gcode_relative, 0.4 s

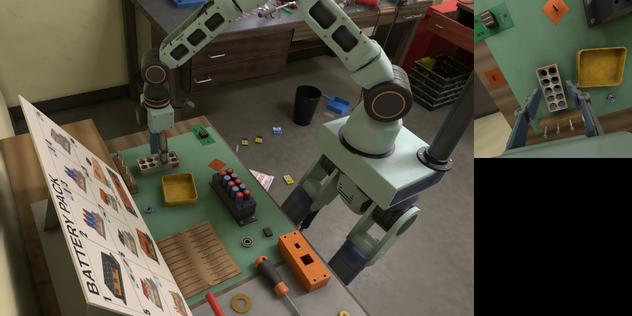R 493 -302 45, 0 0 -100, 8 100 0, 62. Base. Camera 790 469 795, -44 -60 -67, -85 51 11

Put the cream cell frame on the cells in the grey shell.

G91 G1 X-0.5 Y0.3 Z-10.1 A0.3 B-0.3 C0.0 S62.1
